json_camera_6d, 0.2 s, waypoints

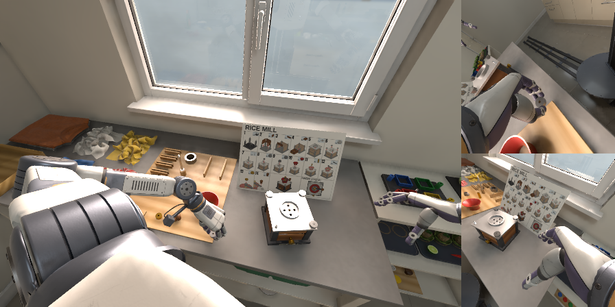R 469 192 568, -43 70 57, -17 -68 71, 96, tips 15 -12 123, 21 106 124, 4 106 125, -13 107 122, -28 104 102. L -64 290 716, 1 72 69, -89 -31 33, 17, tips 15 -30 124, 24 -62 125, 6 -63 125, -9 -41 57, -21 -40 52. Base. Camera 754, 0 -72 -69
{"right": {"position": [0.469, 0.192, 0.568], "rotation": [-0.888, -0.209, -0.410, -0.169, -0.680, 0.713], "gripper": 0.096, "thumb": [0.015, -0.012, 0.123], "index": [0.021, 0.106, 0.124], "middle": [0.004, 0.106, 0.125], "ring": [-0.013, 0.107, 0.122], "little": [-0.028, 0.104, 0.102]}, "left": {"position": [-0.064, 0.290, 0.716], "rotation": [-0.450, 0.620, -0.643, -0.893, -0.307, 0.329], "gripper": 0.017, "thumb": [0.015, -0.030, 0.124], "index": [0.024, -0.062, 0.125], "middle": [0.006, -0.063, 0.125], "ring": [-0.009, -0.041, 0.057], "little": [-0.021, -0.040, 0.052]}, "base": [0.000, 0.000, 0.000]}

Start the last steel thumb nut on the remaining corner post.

{"right": {"position": [0.469, 0.192, 0.568], "rotation": [-0.888, -0.209, -0.410, -0.169, -0.680, 0.713], "gripper": 0.096, "thumb": [0.015, -0.012, 0.123], "index": [0.021, 0.106, 0.124], "middle": [0.004, 0.106, 0.125], "ring": [-0.013, 0.107, 0.122], "little": [-0.028, 0.104, 0.102]}, "left": {"position": [-0.024, 0.266, 0.691], "rotation": [-0.274, 0.668, -0.692, -0.962, -0.186, 0.201], "gripper": 0.002, "thumb": [0.017, -0.045, 0.119], "index": [0.022, -0.054, 0.123], "middle": [0.006, -0.055, 0.122], "ring": [-0.010, -0.042, 0.056], "little": [-0.021, -0.041, 0.052]}, "base": [0.000, 0.000, 0.000]}
